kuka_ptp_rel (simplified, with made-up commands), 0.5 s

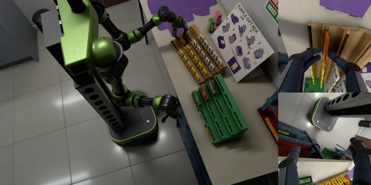R joints 42 -12 135 4 -110 -162, 279 -346 925, -17 46 -87, -52 71 48, 126, tips 0 -75 146, 12 74 147, -12 74 147. L joints -5 8 113 5 -75 -164, 574 132 946, 10 -27 -96, 99 9 8, 18, tips 0 18 146, 12 -17 146, -12 -17 146. Torso joints 634. Base. Camera 150 -831 2210, 1 46 -89, 94 -30 -15

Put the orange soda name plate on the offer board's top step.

L: PTP_REL {A1 0.04, A2 -0.02, A3 -0.12, A4 0.04, A5 0.13, A6 -0.05}
L: GRIP(6.3)
L: SET_thumb({thumb_x 0.0, thumb_y -6.2, thumb_z 0.0})
L: SET_index({index_x 0.0, index_y 6.1, index_z 0.0})
L: SET_middle({middle_x 0.0, middle_y 6.9, middle_z -0.3})
